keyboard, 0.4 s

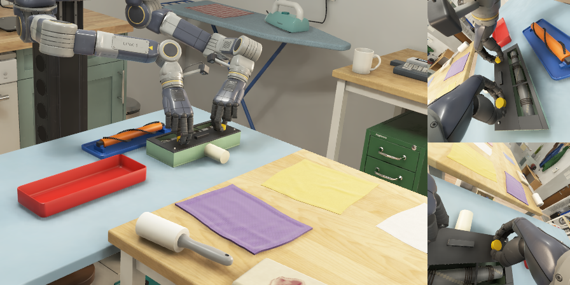R -41 701 1706, -1 100 0, 36 0 -93, 19, tips 15 29 124, 24 63 125, 7 63 126, -9 40 61, -21 40 55. L 71 700 1821, 1 100 1, 44 -1 90, 18, tips 14 -30 124, 25 -62 126, 7 -64 125, -10 -40 61, -21 -40 55. Base. Camera 768, 3 38 92, 100 -7 0

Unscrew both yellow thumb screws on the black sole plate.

R> q39 x15 thumb -1 3 -1 index 0 -1 0 middle -1 -2 -1 ring 0 0 -3 little -1 1 -3 L> s1 q38 x15 ring 0 0 -1 little -1 0 -2
